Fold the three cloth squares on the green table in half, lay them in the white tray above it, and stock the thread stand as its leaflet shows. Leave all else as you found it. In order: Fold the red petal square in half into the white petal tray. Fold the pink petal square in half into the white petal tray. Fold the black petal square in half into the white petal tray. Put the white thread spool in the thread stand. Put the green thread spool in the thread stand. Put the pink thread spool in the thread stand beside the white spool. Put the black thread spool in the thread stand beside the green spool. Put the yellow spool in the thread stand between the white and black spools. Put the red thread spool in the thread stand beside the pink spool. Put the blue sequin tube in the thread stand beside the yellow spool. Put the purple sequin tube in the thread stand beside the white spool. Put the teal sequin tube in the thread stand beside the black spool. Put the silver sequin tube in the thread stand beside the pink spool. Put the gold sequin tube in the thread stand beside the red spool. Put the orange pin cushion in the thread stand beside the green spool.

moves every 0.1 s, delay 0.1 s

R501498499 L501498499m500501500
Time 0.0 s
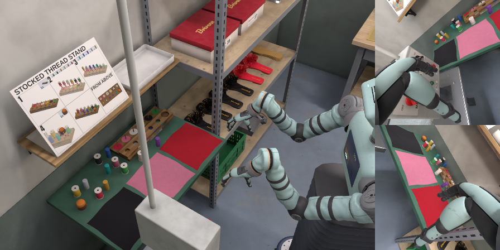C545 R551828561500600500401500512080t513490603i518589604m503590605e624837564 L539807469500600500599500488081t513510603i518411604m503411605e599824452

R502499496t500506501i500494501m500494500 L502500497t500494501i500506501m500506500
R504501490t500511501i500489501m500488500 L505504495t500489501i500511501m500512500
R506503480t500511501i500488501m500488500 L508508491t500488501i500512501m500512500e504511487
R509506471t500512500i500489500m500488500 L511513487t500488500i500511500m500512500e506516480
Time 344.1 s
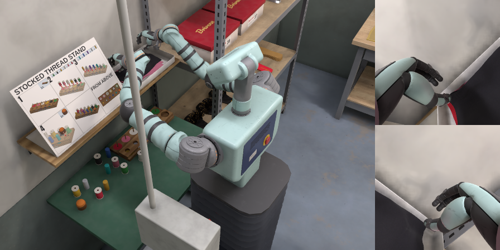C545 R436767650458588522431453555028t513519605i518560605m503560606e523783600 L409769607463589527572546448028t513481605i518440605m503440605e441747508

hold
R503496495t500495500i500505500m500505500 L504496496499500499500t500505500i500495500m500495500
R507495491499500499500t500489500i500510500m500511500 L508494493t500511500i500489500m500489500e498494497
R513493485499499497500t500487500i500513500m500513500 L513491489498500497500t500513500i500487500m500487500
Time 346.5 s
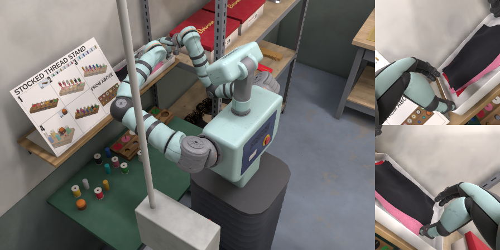C545 R463762622469593518425464556055t513505605i518573605m503573606e524793595 L438758585484598512578520441056t513495605i518427605m503426605e435736499

R532525478e532530498 L530512475498500498500
R525534484499500498500e531528495 L522522481498500497500
R519541490497500495500 L515532488498500497500
R514545493496500494500 L509539493497500497500
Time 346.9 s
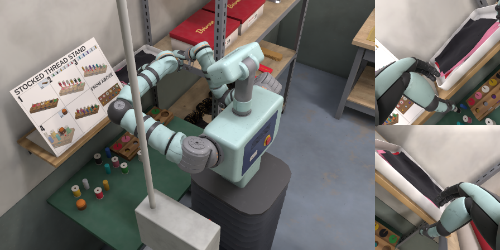C545 R475775614468593519426463556055t513505605i518573605m503573606e537807592 L449766576486598511579517441056t513495605i518427605m503426605e433735495

R512545494496500493500 L506540494497500497500
R512546493495499493500 L507540494498500497500
R514545493495499494500 L507541494498500497500
R518543493497500495500 L506540496498500497500
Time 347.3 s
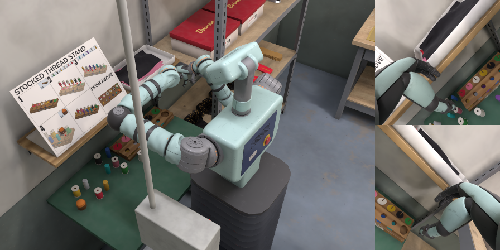C545 R481796611477597512422474557055t513505605i518573605m503573606e550817586 L452785574491599507579512440056t513495605i518427605m503426605e432744495

R520543493498501495500 L506540499499501497500
R522542493498501495500 L505541502499501498500
R524541493497501495500 L504542504499501498500
R524541493498501495500 L504541505499501498500
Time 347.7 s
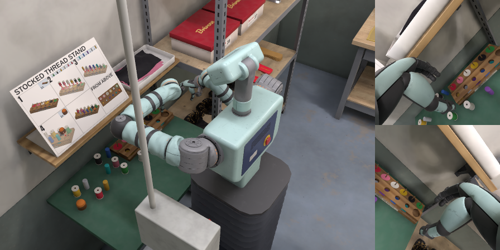C545 R490816608484598509422482559055t513505605i518573605m503573606e567825579 L455804574494600505579507439056t513495605i518427605m503426605e432756496

R524541492498501495500 L503541504499501498500
R525540491498501496500 L503540504499501498500
R527538492498501496500 L503539506499501499500
R532533490498500496500 L500535509499501499500
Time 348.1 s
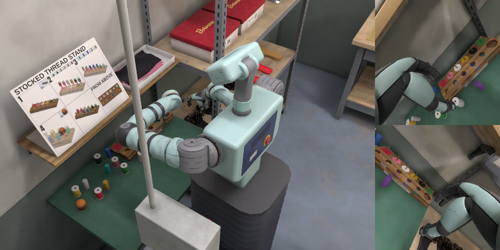C545 R501834605491599506422489561055t513505605i518573605m503573606e584827571 L456822577497600502578504438056t513495605i518427605m503426605e435768498

R536528489498500497500 L497532512
R539524488499500497500 L495530514500500499500
R542522487499500497500 L494528515
R543521486498500498500 L494527516500500499500
